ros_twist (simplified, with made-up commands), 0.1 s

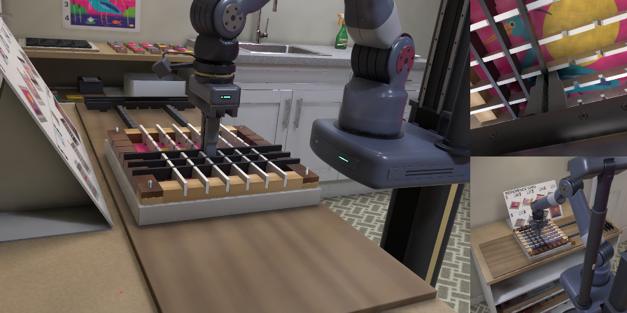R 507 154 73, -1 0 -100, 6 -100 0, 4. Base. Camera 740 858 329, -35 -87 -34, -94 34 9

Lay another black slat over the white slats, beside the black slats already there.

twist: {linear: {x: 0.000, y: 0.000, z: 0.000}, angular: {x: 0.00, y: 0.00, z: 0.00}}
gripper: {position: 0.000}
cmd_vel: {linear: {x: 0.000, y: 0.000}, angular: {z: 0.00}}
